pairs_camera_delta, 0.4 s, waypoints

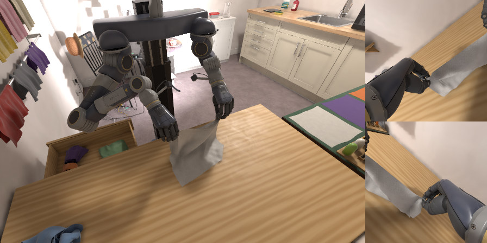R -40 57 693, 20 80 56, 59 36 -72, 0, tips 16 44 122, 21 56 125, 4 54 124, -13 52 122, -28 53 109. L 167 -23 780, 4 86 50, -35 -46 82, 0, tips 14 -43 123, 21 -55 125, 4 -54 124, -13 -50 122, -28 -52 110. Base. Camera 1449, -3 -74 -67

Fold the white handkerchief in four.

R: position x=+3 y=-26 z=-35 rotation rx=-3.6 ry=+1.3 rz=-3.2 grip=+1 thumb thumb_x=+0 thumb_y=+5 thumb_z=-2 index index_x=-1 index_y=-5 index_z=-1 middle middle_x=+0 middle_y=+0 middle_z=-1 ring ring_x=+0 ring_y=+0 ring_z=+0 little little_x=+0 little_y=+0 little_z=+0 | L: position x=+5 y=-23 z=-39 rotation rx=-4.9 ry=+1.6 rz=-0.2 thumb thumb_x=+2 thumb_y=-6 thumb_z=-2 index index_x=-1 index_y=+5 index_z=-2 middle middle_x=+0 middle_y=+1 middle_z=+0 little little_x=+0 little_y=+0 little_z=+0 | base forward=+0 left=+0 turn_left=+0.0
